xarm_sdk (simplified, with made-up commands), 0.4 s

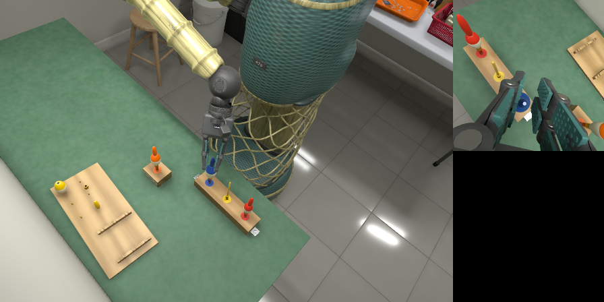R 621 163 979, 42 30 -85, 58 -82 0, 21. Base. Camera 1005 439 1735, -48 -30 -82, -67 73 13
arm.set_servo_cartesian([620.8, 162.5, 978.8, -180.0, -31.2, 35.4])
arm.set_gripper_position(159)
base.move(0.0, 0.0, 0.0)

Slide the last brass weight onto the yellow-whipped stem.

arm.set_servo_cartesian([619.4, 164.6, 995.9, -180.1, -31.3, 35.4])
base.move(0.1, 0.0, 0.0)
